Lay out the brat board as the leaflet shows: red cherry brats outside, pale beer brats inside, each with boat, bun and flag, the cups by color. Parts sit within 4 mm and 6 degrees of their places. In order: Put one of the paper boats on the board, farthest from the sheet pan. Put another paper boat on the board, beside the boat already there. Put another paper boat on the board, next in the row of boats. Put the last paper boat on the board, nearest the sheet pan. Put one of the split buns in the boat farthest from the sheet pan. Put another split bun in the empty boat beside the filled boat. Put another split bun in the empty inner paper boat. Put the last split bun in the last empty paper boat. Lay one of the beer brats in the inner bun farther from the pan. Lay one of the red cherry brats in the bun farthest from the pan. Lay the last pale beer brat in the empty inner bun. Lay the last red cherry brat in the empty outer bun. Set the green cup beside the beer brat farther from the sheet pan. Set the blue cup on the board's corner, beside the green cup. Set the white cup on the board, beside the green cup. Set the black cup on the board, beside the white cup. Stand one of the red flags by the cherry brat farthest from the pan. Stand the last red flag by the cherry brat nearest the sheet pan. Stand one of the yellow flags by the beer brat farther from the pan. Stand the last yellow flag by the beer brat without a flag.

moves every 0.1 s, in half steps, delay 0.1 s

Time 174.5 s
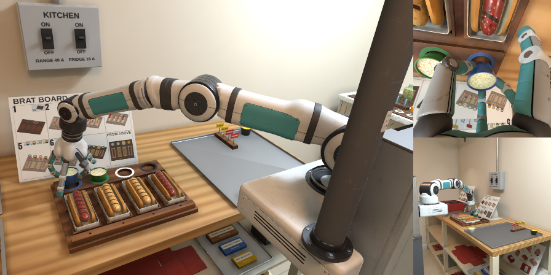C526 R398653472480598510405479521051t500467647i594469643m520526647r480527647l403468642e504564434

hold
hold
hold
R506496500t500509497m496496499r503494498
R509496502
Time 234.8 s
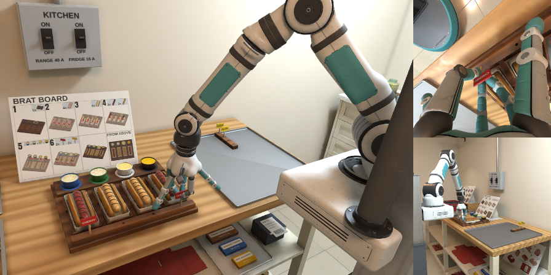C526 R493651453497600502447497585016t500484647i605466636m509513647r490513647l388463630e557508437

R504476499l498500498
R504458505i504499497m500499500r500499500l497499497
R507440517i504498497
R515438539i504498496
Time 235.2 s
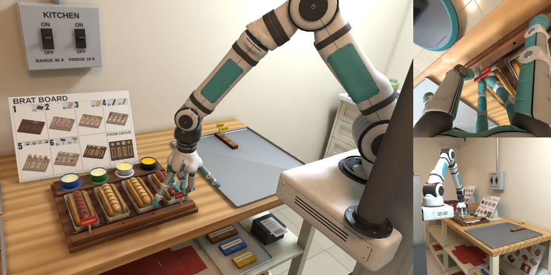C526 R493644454497600502447496585016t500484647i608465634m509513647r491513647l389464631e562504436

R523450570i504498496
R529470592
R532486601502498499500i504499496
R534498601i503499497
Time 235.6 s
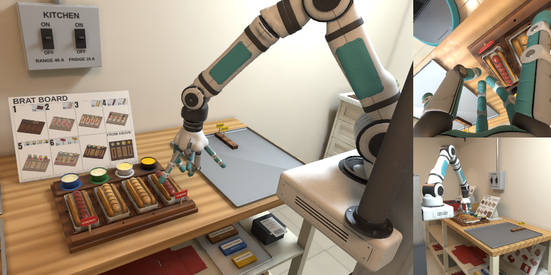C526 R497636468496600502447497585015t500484647i611464631m509512647r491512647l388464630e567501441

R534502601502500499500
R534502603
R532500603
R534502601
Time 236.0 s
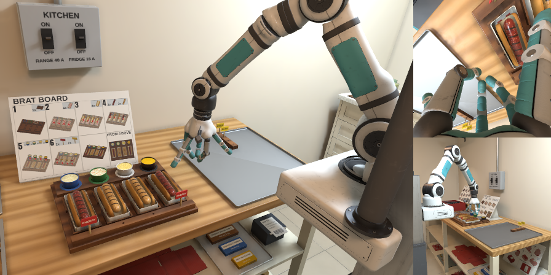C526 R505636493497600502446496584015t500484647i612464630m509512647r491512647l388463630e570504453

R534502601
R534502603504500501500
R532500603
R532502601
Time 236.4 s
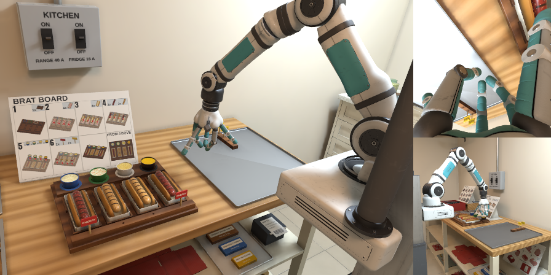C526 R511637513497600503446495584015t500484647i612463630m509512647r491512647l388463630e571507461

R534502601
R534502603
R534500603
R534500601
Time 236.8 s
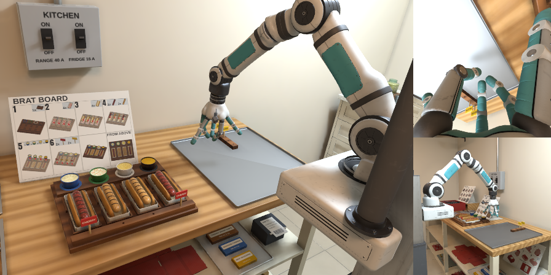C526 R519638539496600504446495584015t500484647i612463630m509512647r491512647l388463630e573515475

R532502601
R532502603
R534502603504500499500
R534502601
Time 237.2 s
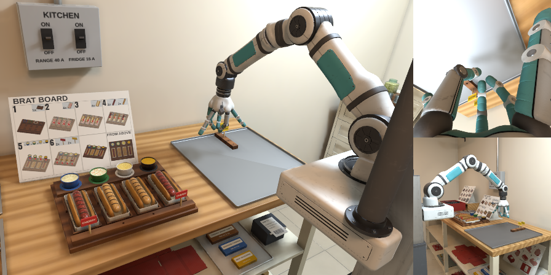C526 R525638562497600504446495584015t500484647i612463630m509512647r491512647l388463630e575526486

R534502601502500501500
R533504599
R531510591
R524514572
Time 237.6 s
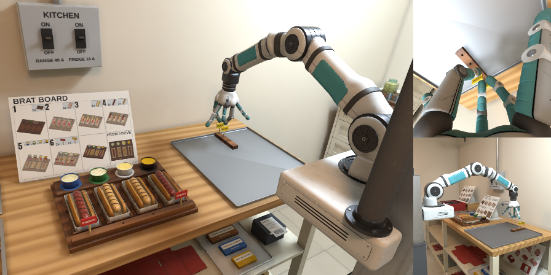C526 R531639582496600505446494584015t500484647i612463630m509512647r491512647l388463630e577538495

R514518544
R508514521
hold
R502498499
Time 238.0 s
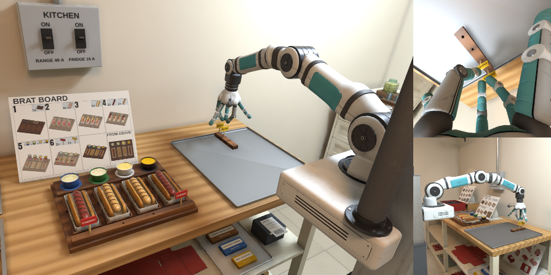C526 R535643593496600505446494584015t500484647i612463630m509512647r491512647l388463630e578551501

hold
hold
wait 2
R501498496
hold
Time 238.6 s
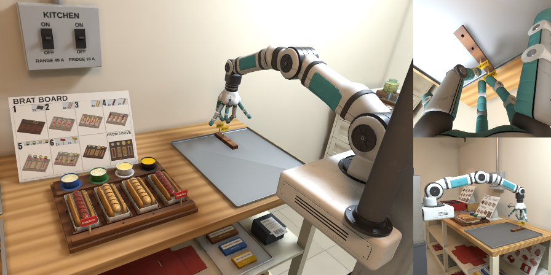C526 R535643593496600505446494584015t500484647i612463630m509512647r491512647l388463630e578551501

hold
hold
R502510499502500499500
R502524499
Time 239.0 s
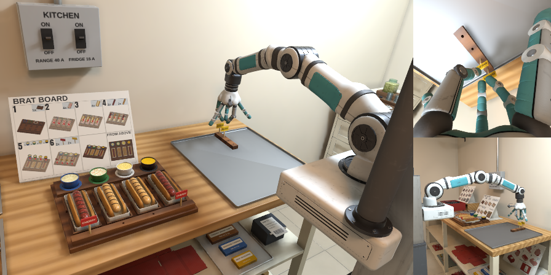C526 R535644593497600506446493584015t500484647i612463630m509512647r491512647l388463630e578551501

R502534499
R502536499
R503532497
R501522498
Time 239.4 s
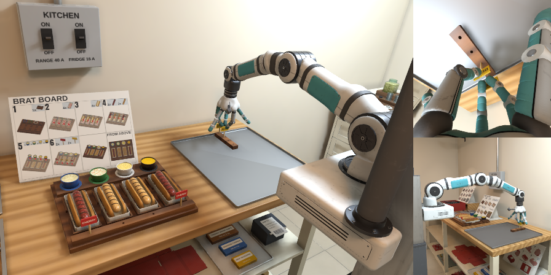C526 R535652593497600506446493584015t500484647i612463630m509512647r491512647l388463630e577556502

R501512498
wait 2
Rt500502500i501500499m499498500r502499500l499500499
Rt500505500m497495500r503496500
Rt500505500m496495500r503496500
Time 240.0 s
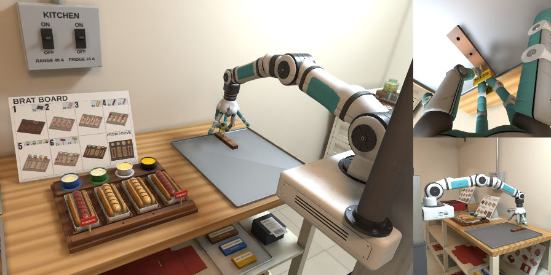C526 R535654593497600506446493584014t500485647i612464630m509512647r491512647l389464630e577557502

Rt500505500m496495500r503495500
Rt500505500m495494501r504495499
Rt500505500m495494501r505494501
Rt500503498m495494499r506494500
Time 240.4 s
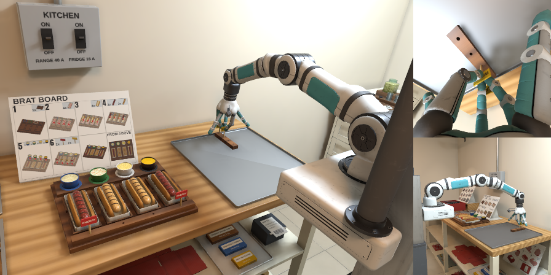C526 R535654593497600506446493584004t500490647i611464631m506507649r493508648l390464631e577557502

Rt500508494i500500499m493491491r507493493l500500499
Rt500514490i497501503m489487487r510488488l503501502
Rt500516489i494502505m488487486r510488487l505502505
Ri494502505m488486489l505502504
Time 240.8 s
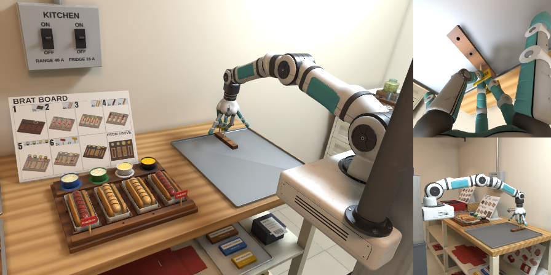C526 R535654593497600506446493584000t500492646i608465634m506506649r494506648l394465635e577557502

Rt500514491i495502504l504501503
Rt500514492i495502503m488485489l504501503
Ri497501502r511487490l504501503
Ri497501502l502501502
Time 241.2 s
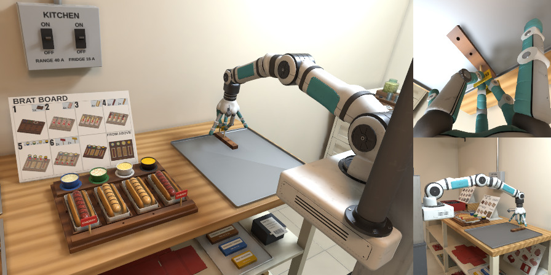C526 R535654593497600506446493584000t500493645i602467639m506506649r494507647l398467638e577557502

R504496499i494502503
R504484499i495501503
R501468498i496501502
R501456498i496501502
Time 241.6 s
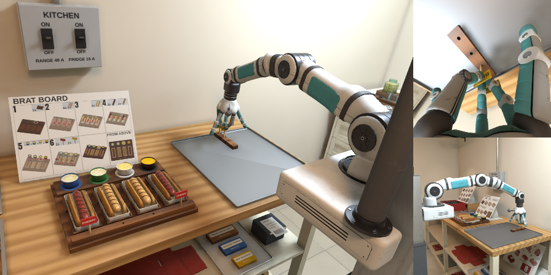C526 R535652593497600506446493584000t500493646i596469642m506506649r494507648l402468641e578556502

R500450492
R491444473i496501502
R478446448
R465460425i497501501m488484488
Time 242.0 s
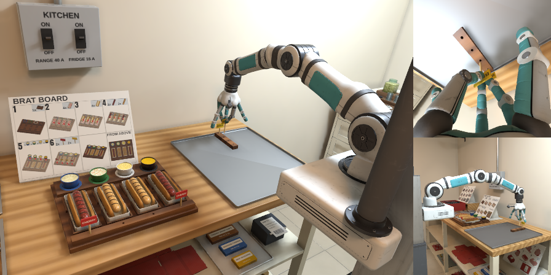C526 R533641589496600506446493584000t500493646i592470644m506506649r494507648l402468641e577542497

R457480410
R455492404
R455496402
R455498402
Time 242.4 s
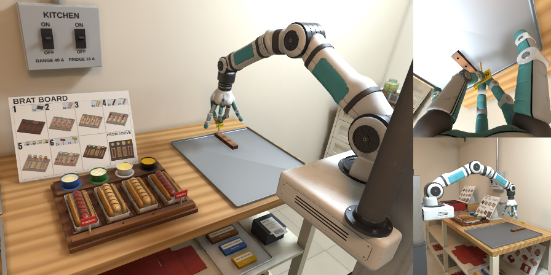C526 R523637570497600507446493584000t500493646i589471645m506506649r494507648l402468641e573528486

R455498402
R455498402
R455498402
R455498404
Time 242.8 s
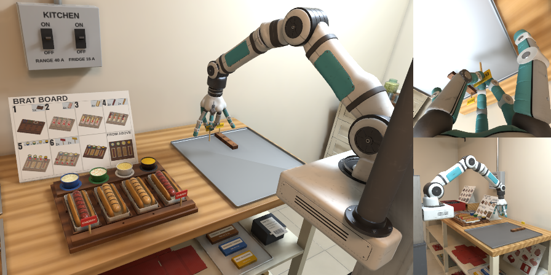C526 R512637548497600507446493584000t500493646i589471645m506506649r494507648l402468641e569519476

R455496404
R457498404499502502500
R457498402
R455498402
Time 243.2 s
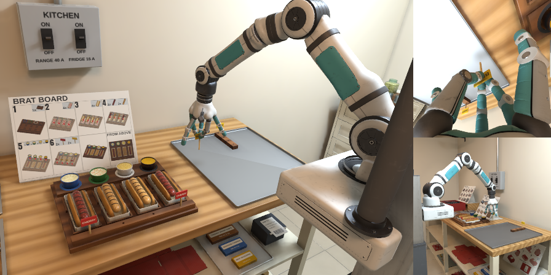C526 R502637527496600507447492584000t500493646i589471645m506506649r494507648l402468641e565514466

R455496404
R455498404
R455498404
R457498404
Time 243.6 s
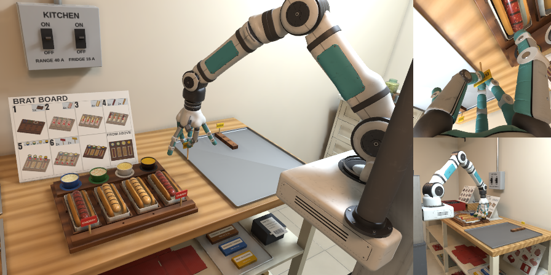C526 R491637506496600507447492584000t500493646i589471645m506506649r494507648l402468641e561512456

R455498404
R455498402
R455498402
R455496404
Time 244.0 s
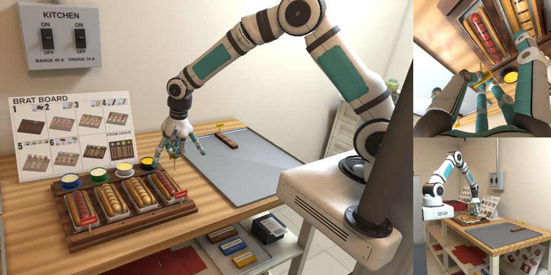C526 R482637487496600507447492584000t500493646i589471645m506506649r494507648l402468641e558511449

R457498404
R457498404
R455498404
R455498404t500514491m487484488r511488490
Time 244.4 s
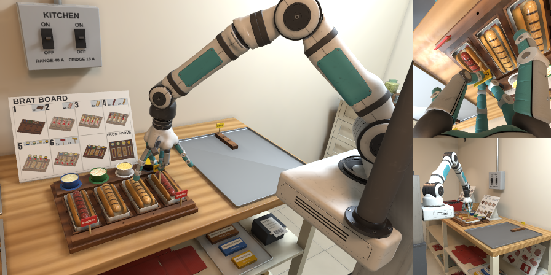C526 R472637466496600507447492584000t500493646i589471645m506506649r494507648l402468641e553513440

R455498404
R455498402
R455502404
R460514413
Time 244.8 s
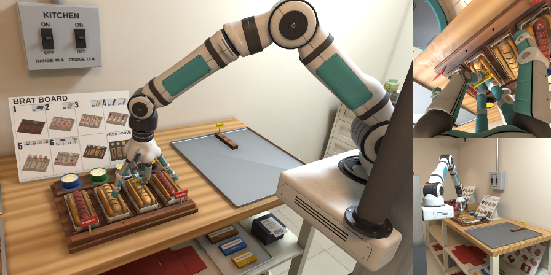C526 R461637444496600506447492584000t500493646i589471645m506506649r494507648l402468641e547516431

R467524426
R481530451
R492528477
R500516494
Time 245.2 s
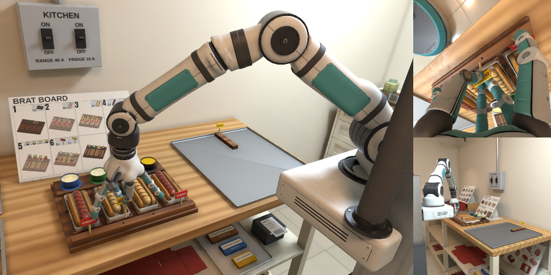C526 R453642429496600507447493584000t500493646i589471645m506506649r494507648l402468641e542523424

R502502499
hold
hold
hold
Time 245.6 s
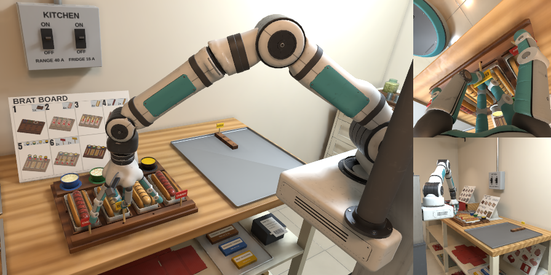C526 R453645428496600506447493584000t500493646i589471645m506506649r494507648l402468641e541525424

hold
hold
R504496501
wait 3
R502500499502502501500
R501504498506506507500
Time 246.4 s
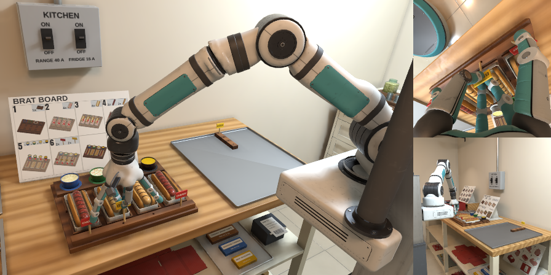C526 R453644428496600506447492584000t500493646i589471645m506506649r494507648l402468641e541524424

R501506498504506507500
R502506499t499514491m486484487r511489491
R502506499
R502508499
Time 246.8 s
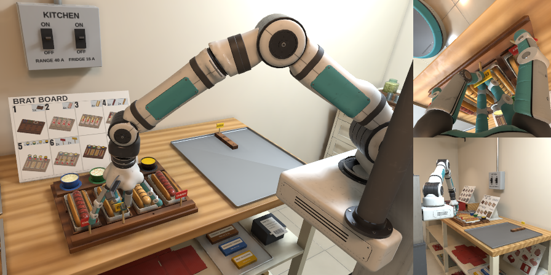C526 R453646428493599509450489586000t500493646i589471645m505506649r494507648l402468641e541525423

R502508499
R504508499
R504506499
R504506499
